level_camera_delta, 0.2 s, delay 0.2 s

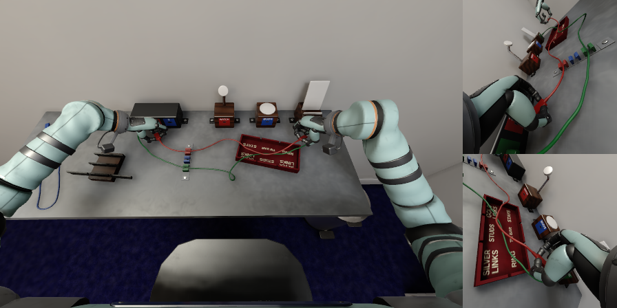R 212 447 313, -3 100 -2, -51 0 86, 0, tips 15 29 88, 16 46 92, 6 38 53. L -242 491 351, 16 98 8, -87 18 -45, 4, tips 15 -26 91, 15 -50 90, 5 -37 53. Base. Head 0 50. Camera 514, 0 86 51, 100 0 0

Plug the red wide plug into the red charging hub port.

R477500502500492501499t503520490i506477478m500500500 L484494508503535492496t501478488i505520482m500500500 B500500500
